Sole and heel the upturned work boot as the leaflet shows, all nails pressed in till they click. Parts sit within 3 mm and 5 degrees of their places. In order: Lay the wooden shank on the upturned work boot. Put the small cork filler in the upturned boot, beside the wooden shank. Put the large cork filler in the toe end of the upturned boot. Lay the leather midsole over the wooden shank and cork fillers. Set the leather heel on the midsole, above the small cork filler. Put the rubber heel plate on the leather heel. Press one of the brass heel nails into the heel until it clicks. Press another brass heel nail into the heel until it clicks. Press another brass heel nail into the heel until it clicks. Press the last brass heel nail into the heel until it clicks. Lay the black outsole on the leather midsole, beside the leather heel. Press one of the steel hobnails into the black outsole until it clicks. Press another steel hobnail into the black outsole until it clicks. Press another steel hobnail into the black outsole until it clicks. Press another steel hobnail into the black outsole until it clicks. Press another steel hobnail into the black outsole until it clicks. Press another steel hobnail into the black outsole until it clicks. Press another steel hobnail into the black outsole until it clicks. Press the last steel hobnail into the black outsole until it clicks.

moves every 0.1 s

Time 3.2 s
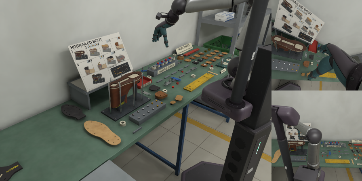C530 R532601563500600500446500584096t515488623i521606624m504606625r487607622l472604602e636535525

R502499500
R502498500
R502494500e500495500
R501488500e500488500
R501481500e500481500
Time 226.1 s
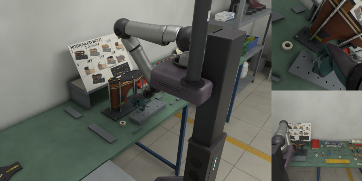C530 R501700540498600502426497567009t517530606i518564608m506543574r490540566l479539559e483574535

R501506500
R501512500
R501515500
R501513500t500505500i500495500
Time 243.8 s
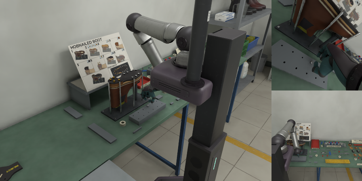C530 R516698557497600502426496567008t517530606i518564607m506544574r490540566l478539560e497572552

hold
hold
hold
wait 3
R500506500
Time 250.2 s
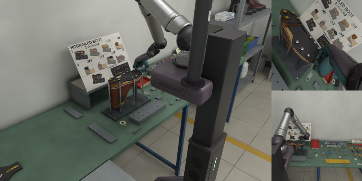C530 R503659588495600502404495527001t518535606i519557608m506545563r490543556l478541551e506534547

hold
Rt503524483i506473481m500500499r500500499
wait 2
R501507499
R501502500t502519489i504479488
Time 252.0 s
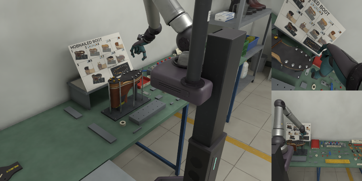C530 R500634588500600500425500566042t514508617i515585618m506544574r490540563l479539559e509511525

Rt501500500r500500502l500500501
Rr500500502
Rr500500502
hold
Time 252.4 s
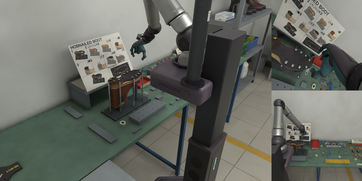C530 R500634588500600500426500567041t515508617i515585618m506544574r490540566l478539559e510510524

hold
hold
hold
hold
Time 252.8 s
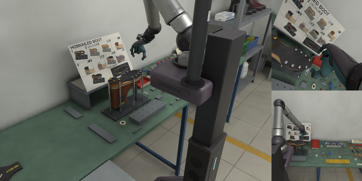C530 R500634588500600500426500567041t515508617i515585618m506544574r490540566l478539559e510510524

done
